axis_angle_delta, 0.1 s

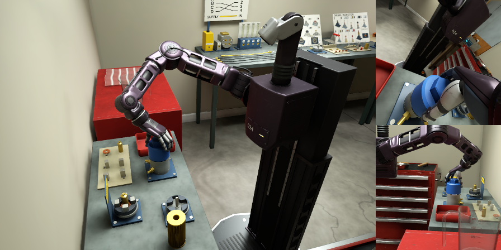R 435 -165 125, 0 1 -100, -82 57 1, 74, tips 13 -4 105, 18 83 105, 3 83 105, -11 79 102, -24 76 91. Base. Camera 689 590 703, -38 -76 -53, -90 45 0

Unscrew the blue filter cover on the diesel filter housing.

position: 0.1 0.2 0.0; rotation: -0.68 0.43 -0.59 0.4; gripper: 6.0; thumb: -0.2 4.3 -0.3; index: -0.1 -2.8 -0.1; middle: 0.2 -1.7 -0.1; ring: 0.1 -0.4 0.0; little: 0.0 0.0 0.0
base: 0.0 0.0 0.0
